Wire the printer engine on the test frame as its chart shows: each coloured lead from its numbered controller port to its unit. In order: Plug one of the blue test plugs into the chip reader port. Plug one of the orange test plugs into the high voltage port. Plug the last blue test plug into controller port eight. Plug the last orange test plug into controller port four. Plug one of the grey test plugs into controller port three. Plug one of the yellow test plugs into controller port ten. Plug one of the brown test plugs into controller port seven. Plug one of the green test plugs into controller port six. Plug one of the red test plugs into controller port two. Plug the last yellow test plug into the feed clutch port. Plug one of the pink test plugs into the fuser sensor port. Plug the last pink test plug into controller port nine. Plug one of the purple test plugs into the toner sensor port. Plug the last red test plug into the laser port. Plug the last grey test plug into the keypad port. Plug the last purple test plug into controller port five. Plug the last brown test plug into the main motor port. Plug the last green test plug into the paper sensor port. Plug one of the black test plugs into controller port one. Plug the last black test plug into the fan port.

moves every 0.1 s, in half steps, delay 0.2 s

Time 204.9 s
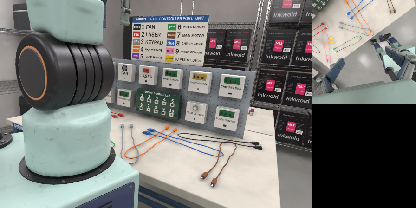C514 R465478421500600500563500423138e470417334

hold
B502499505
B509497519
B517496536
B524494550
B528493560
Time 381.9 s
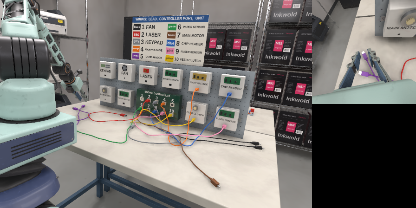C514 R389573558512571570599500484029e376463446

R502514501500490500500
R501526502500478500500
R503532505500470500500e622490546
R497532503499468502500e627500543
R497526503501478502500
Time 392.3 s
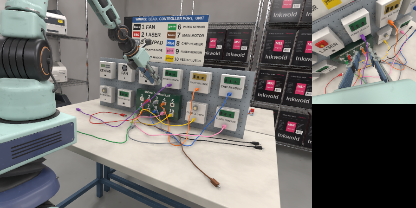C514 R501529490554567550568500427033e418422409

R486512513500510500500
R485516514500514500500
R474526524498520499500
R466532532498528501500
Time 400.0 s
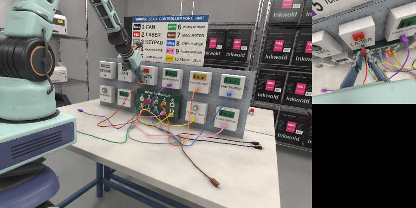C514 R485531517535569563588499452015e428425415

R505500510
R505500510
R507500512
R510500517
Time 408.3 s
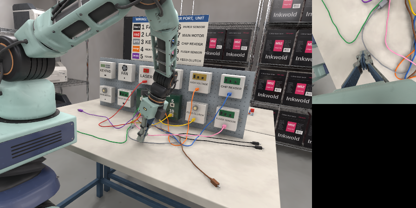C514 R494582436474594523567500574000e491461353

R538500426498532499500e465492440
R537500430498530499500e467492449
R535502435500526500500e471494458
R530506448500520500500e478498469
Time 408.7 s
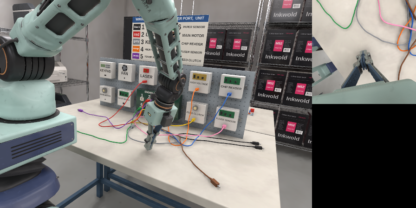C514 R503582419481594528582500557000e484459340

R521506462500512500500
R512504481
hold
hold
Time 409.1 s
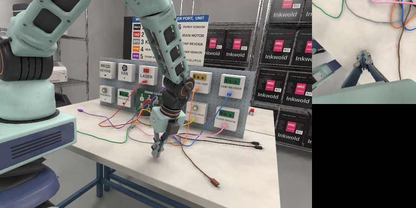C514 R508583409484594531589500546000e480459334

hold
R495492511498498499524
R486484525500494500500
R473480549500484500500
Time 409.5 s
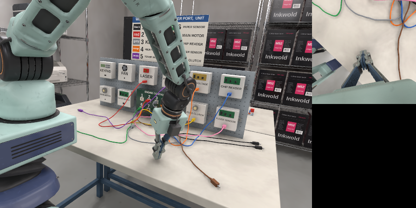C514 R508583409484594531589500546000e480459335

R465478565500476500500
R458484579500470500500
R452490586500468500500
R452494588500468500500
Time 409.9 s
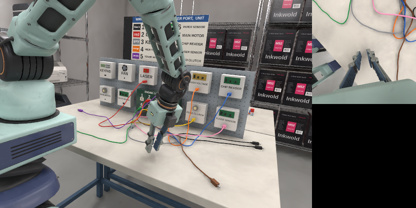C514 R502578421480594528581500558024e484457344

R455496585500468500500
R460510574500472500500e537524559
R471526556502482501500e534532549
R483534530502490501500e524526532
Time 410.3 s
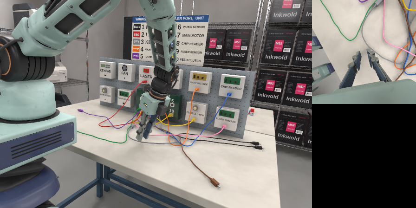C514 R492577440474594522565500576024e492459359

R495530509
R500520500
R501510498
hold
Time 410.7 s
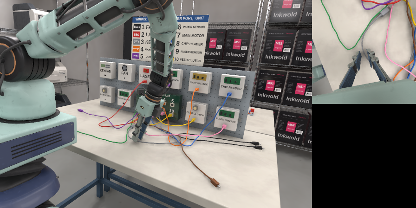C514 R489584445473594520559500580024e496463364

hold
hold
R500506500495500494500
R498504501487500486500
R496506501480500475500
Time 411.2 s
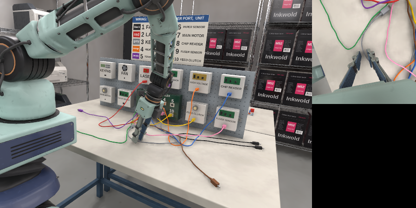C514 R489584445473594520559500580024e495462365

R496504501477500471500
R496504501483500474500
R498504499489500482500
R500504500494500492500
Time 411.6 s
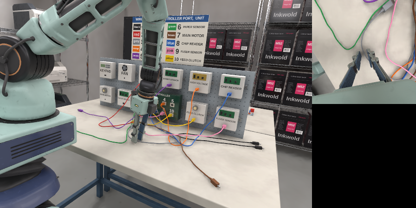C514 R488584446492599506559500580024e487449384

hold
hold
R501502498
R501502498500500500490
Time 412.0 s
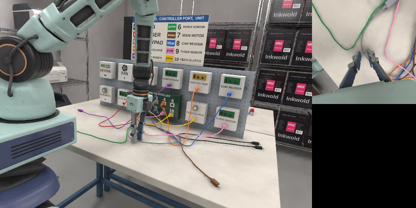C514 R488584446497600502559500580024e485447388

R501502498500500500490
R502502501500500500479
hold
hold
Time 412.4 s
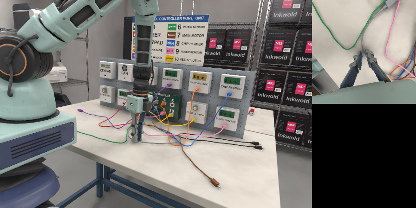C514 R488585446497600502560500580012e485447388

hold
hold
hold
R506496487
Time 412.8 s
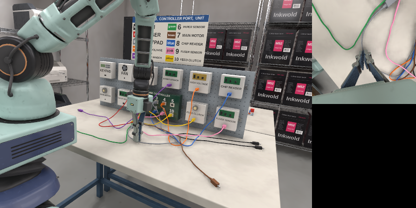C514 R488585446497600502560500580003e485448388

R516492473500504500500
R528492454500512500500
R534494439500522500500
R537496430500528500500e491490445
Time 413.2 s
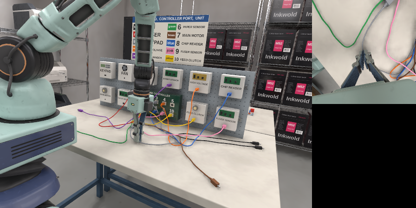C514 R490584442498600502561500579003e484446384

R538498426500530500500
R540500426500530500500
R539500430498530499500
R536502433498528499500
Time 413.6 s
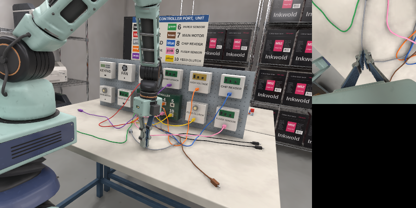C514 R499583427498600503577499564003e482444372

R534504441498524499500
R528506454498516499500
R519506472498508499500
R508502488
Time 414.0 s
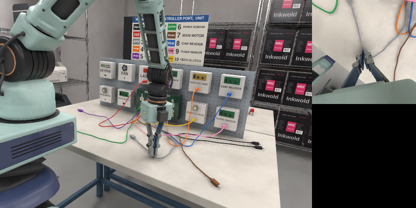C514 R506583413499600503588500548003e480443365

R501500496500500500500
hold
hold
R500500500500500500526
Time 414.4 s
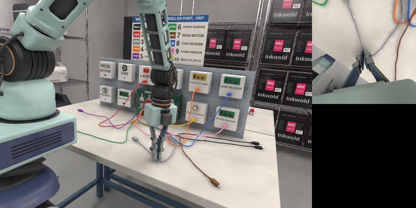C514 R508584410499600503589500546003e480443364

hold
hold
hold
hold
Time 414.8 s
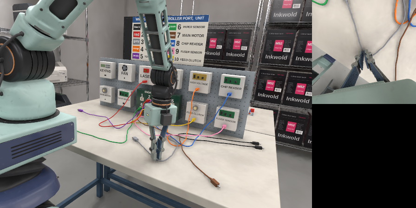C514 R508584410499600503589500546017e480443364

hold
R499498502
R499486502
R499472504502500501500
R488464519511500505500
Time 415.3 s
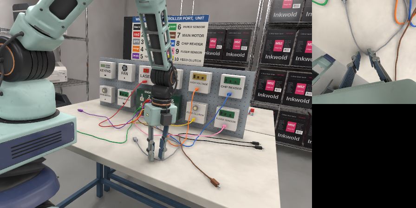C514 R508583410499600503589500546029e479443364

R476466541521498512500
R466478561536498521500e513540418
R457490577547496526500e530576396
R456492581550496527500e535602394
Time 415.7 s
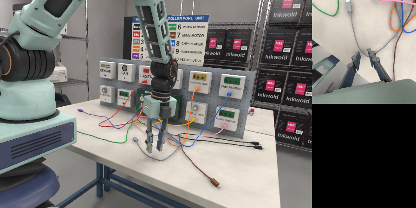C514 R504576417493599514588500547029e478445353

R455490583552496528500e535620400
R459490578549498527500
R463492570543498525500
R470496554528498517500
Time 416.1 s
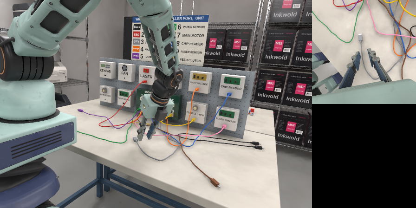C514 R494574434473584548587500550029e486468334

R479498536515500506500
R488498521506500502500
R493498510
hold
